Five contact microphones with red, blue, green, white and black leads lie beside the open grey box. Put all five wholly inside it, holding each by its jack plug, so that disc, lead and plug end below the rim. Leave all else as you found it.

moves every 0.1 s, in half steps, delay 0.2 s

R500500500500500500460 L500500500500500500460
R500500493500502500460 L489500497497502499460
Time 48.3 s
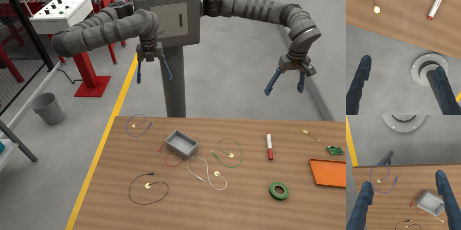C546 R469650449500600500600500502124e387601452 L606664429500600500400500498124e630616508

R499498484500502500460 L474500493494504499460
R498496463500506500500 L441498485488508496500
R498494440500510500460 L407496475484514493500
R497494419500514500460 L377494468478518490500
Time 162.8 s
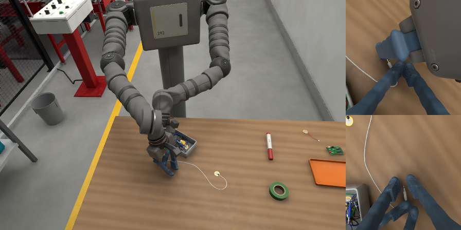C546 R484697361521597485441500420014e430624443 L473695366492564424411462477000e544653467

R500514500 L500518500
hold
hold
hold
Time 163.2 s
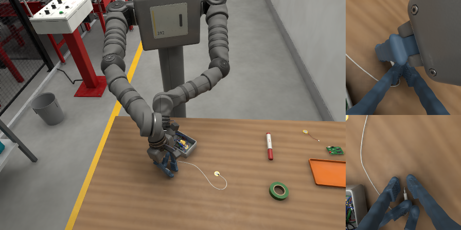C546 R484700362521597485441500420014e430625444 L473697366492564423411461477000e544654467

R500508500500500500493
R500508500500500500493
R500508500500500500493
R499506498500500500492
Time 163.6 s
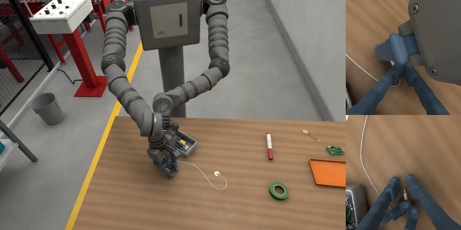C546 R484700362521597485441500420008e430625444 L473697366492564423411461477000e544654467

hold
hold
hold
hold
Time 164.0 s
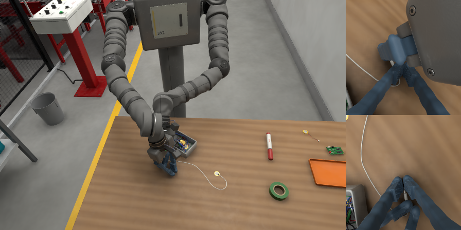C546 R484700362521597485441500420001e430625444 L473697366492564423411461477000e544654467

L500496504e507492496
L501478509
L498458527
R500500500 L495440545
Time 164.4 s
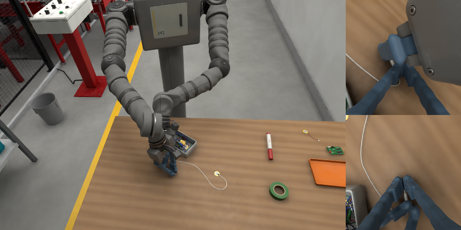C546 R484700362521597485441500420001e430625444 L473697367492564424411462477000e544653467

R500490500 L494438563
R500476500 L494440570
R500454500 L492442574e518510506
R500434500 L494438570
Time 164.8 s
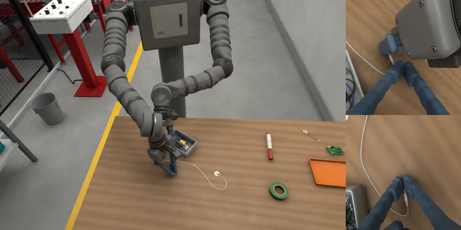C546 R484699362521597485440500420001e429625444 L472687375492564424411461477000e548654468

R500406500 L501426563
R503380501 L509412556
R517360497499498498500 L522398557e514492496
R534354493498498497500 L530394566e515494498
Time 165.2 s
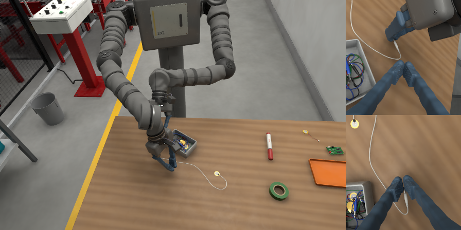C546 R484686362521597484440500420001e426617443 L472676386492564424411461477000e551655468

R561360492 L540406586e519506504
R581368494498500497500 L547426602e519524516
R596374506497500495500 L554452617e520542528
R601378522 L558472624e517558539
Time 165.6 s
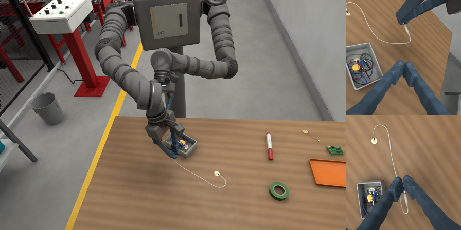C546 R492663361523596484441500419001e434605443 L477660399491564424411461477000e554656469

R598380536497498495500 L558496627e516570552
R597380546497498495500 L556516621e515576562
R591378552497498495500 L548546600e528568560
R583374554497498495500 L534566573e538552554
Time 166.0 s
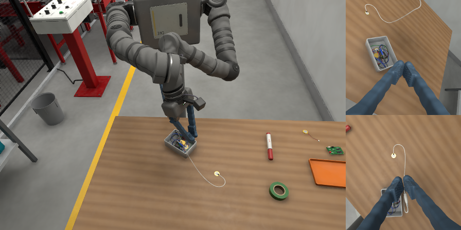C546 R508643365525595482441500419001e445594445 L486658419491564424411461478000e558666477

R568368557497498495500 L521566546e539532539
R554364556497498495500 L511554526
R531366549 L506530513
R512376542498500497500 L501516506
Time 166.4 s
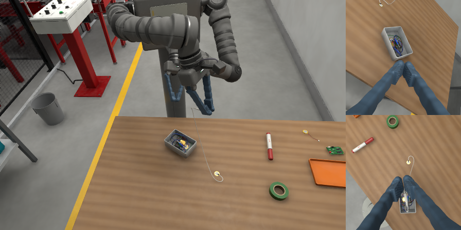C546 R520622374528594480442500418001e451583449 L491667429492564423411461477000e565673484

R498398532498500497500
R490418525
R488432519500500496500
R488438519
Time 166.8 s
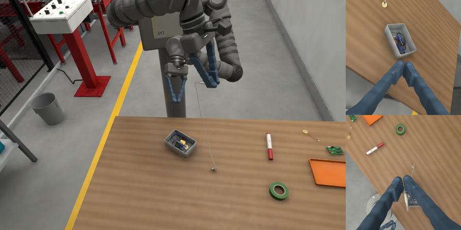C546 R521603380530593479442500418001e451573453 L491669430492564424411462477000e565674485

R486436518498498497500
R479430520
R474428519
R470432516498500497500
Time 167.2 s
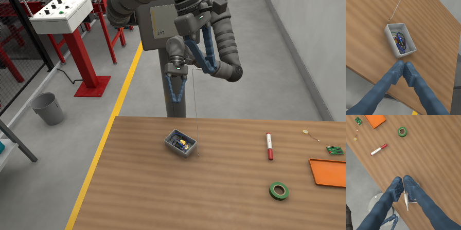C546 R519593383532592478443500418001e449567455 L491669430492564424411462477000e565674485

R469446510
R470460505498500497500 L500500500
R474476500
R476488496
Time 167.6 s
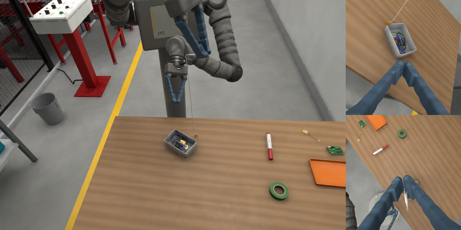C546 R514583385533592477443500418001e446562457 L491669430492564424411462477000e565674485

R473498498
R471500502
R471500506e456506490
R471500506
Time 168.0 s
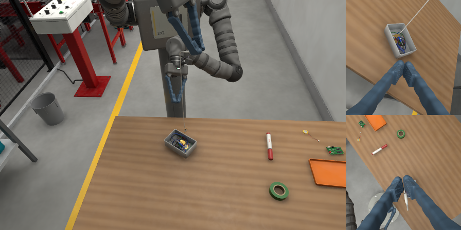C546 R510581385533591477443500418001e441562457 L491669430492564424411462477000e565674485

R477500505
R483502503
hold
hold
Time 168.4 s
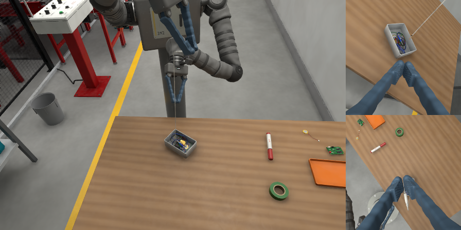C546 R506581386534591477443500418001e435563456 L491669430492564424411462477000e565674485

hold
hold
hold
hold
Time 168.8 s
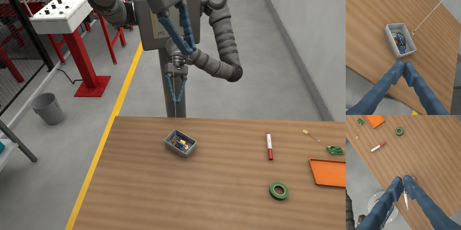C546 R505582386533591477443500418001e435563455 L491669430492564424411462477000e565674485

hold
hold
hold
hold
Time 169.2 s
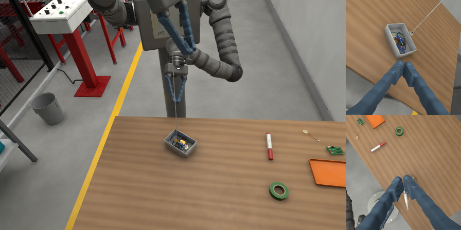C546 R505582386533591477443500418001e435563455 L491669430492564424411462477000e565674485

hold
hold
hold
hold
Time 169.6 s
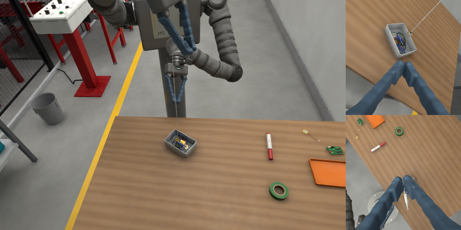C546 R505582386533591477443500418001e435563455 L491669430492564424411462477000e565674485

hold
hold
hold
hold
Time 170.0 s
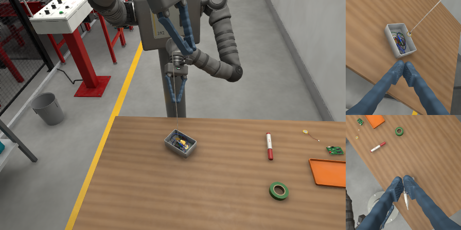C546 R505582386533591477443500418001e435563455 L491669430492564424411462477000e565674485

hold
hold
hold
hold
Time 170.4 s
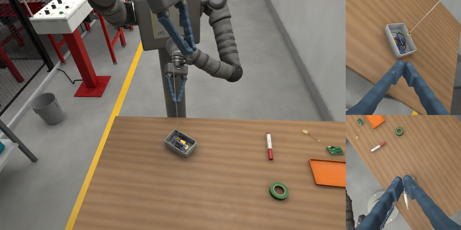C546 R505582386533591477443500418001e435563455 L491669430492564424411462477000e565674485

hold
hold
hold
hold
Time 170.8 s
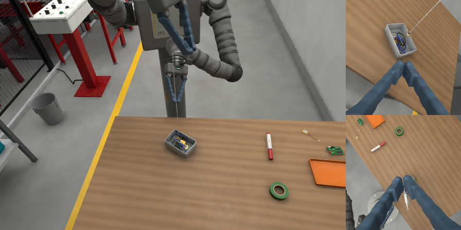C546 R505582386533591477443500418001e435563455 L491669430492564424411462477000e565674485

hold
hold
hold
hold
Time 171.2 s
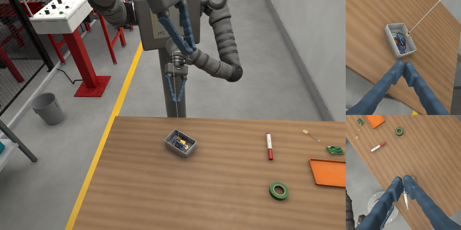C546 R505582386533591477443500418001e435563455 L491669430492564424411462477000e565674485

hold
hold
hold
hold
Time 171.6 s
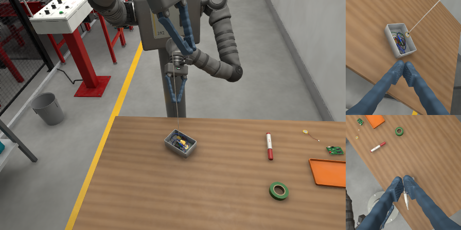C546 R505582386533591477443500418001e435563455 L491669430492564424411462477000e565674485

R498506497
R496514493
R495524492
R492532486
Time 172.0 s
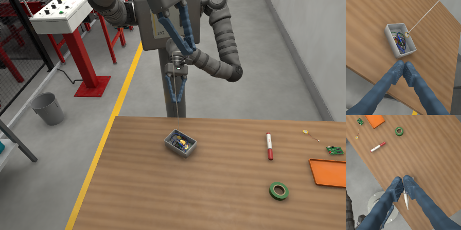C546 R505582386533591477443500418001e434563455 L491669430492564424411462477000e565674485

R479544463
R475554440
R515562437
R570564454
